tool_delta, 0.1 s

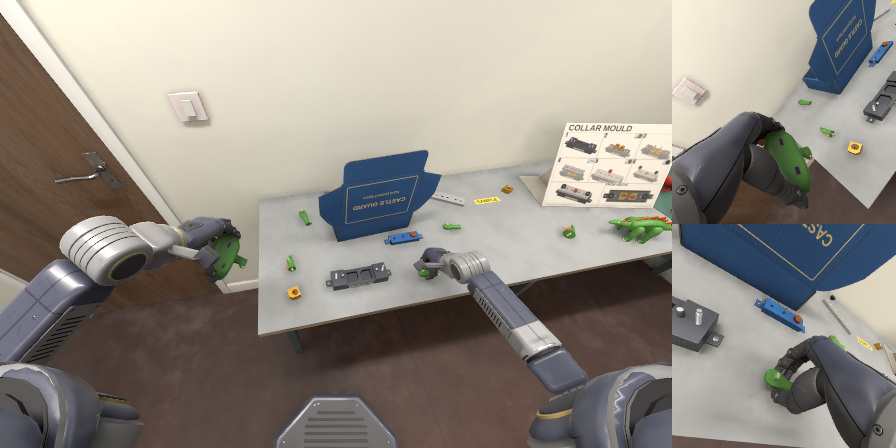R 303 709 409, -1 100 -3, 2 3 100, 17, tips 15 28 125, 25 60 126, 6 59 125, -10 43 56, -22 42 51. L -248 447 302, 1 100 9, -18 9 -98, 95, tips 15 11 123, 21 -100 126, 4 -98 127, -13 -100 123, -28 -97 106. Base. Head 0 49. Camera 1529, 0 75 66, 100 0 0

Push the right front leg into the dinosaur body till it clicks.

R500500505500501500485t503515496i498491497m499494497r500500500l501500500 L500500499500500500485t498471504i500511502m501512500r500505501l500500500 B500500500 E501500
